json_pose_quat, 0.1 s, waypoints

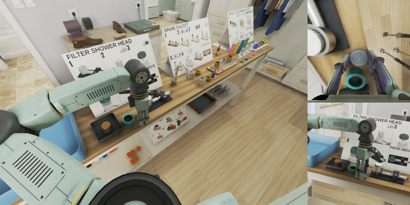R 586 -98 860, 0 -1 -100, -100 0 0, 47. Camera 231 -27 1340, 64 -23 -73, -34 -94 0
{"arm": {"position": [0.586, -0.098, 0.860], "rotation": [0.001, 0.705, -0.709, 0.002], "gripper": 0.047}}

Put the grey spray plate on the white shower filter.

{"arm": {"position": [0.586, -0.098, 0.875], "rotation": [0.001, 0.708, -0.706, 0.002], "gripper": 0.042}}
